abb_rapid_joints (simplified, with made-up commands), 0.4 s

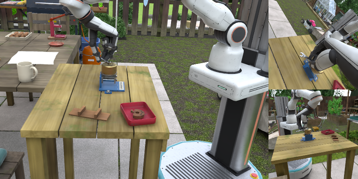R joints 17 53 51 -75 150 98, 601 -236 119, -4 -1 -100, -100 -4 4, 7, tips 22 48 177, 33 76 177, 9 76 177, -14 59 83, -31 58 75. Torso joints 509. Base. Camera 1139 784 477, -53 -75 -40, -83 55 6
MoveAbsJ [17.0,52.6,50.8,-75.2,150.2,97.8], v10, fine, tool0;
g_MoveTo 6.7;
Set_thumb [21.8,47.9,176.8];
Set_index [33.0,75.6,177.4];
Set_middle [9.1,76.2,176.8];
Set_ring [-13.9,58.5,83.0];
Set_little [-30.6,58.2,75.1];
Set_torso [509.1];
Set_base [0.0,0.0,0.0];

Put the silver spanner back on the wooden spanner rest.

MoveAbsJ [16.8,52.8,50.5,-75.7,150.2,97.0], v10, fine, tool0;
g_MoveTo 0.6;
Set_thumb [21.8,55.6,174.9];
Set_index [32.9,71.4,176.3];
Set_middle [8.9,73.4,175.6];
Set_ring [-14.9,60.9,79.9];
Set_little [-30.6,59.2,72.1];
